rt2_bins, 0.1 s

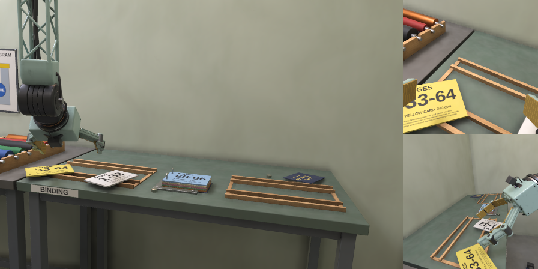R 513 -354 98, 73 37 -57, 46 -89 2, 174. Base. Camera -379 -1149 369, 93 34 -17, 35 -94 5

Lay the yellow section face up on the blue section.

0 124 139 128 127 128 142 3 128 128 128
